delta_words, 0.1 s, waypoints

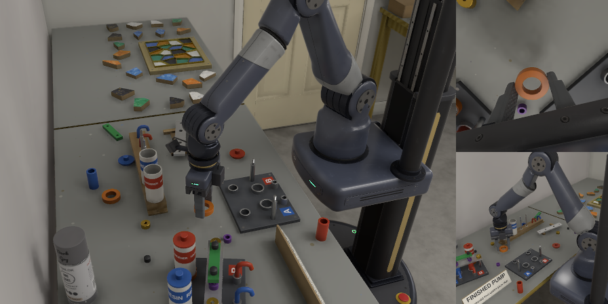R -42 753 858, 0 100 0, 27 0 96, 45. Base. Camera 808, 1 57 82, 100 -2 0

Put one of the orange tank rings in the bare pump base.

R right 27 down 1 away 5 ccw 9 close 7 B500500500
